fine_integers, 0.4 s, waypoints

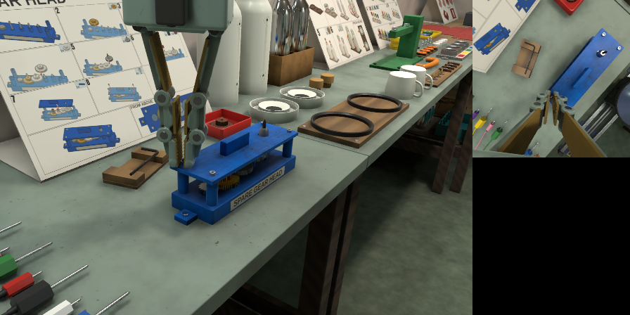R 838 385 91, 0 0 -100, -84 -54 0, 7. Base. Camera 464 774 331, 53 -73 -42, -80 -60 4
83823,38516,9143,27532,-15129,-13,686,0,0,0

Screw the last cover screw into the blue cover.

83864,38556,9152,21227,-23179,-39,655,6,-54,-1
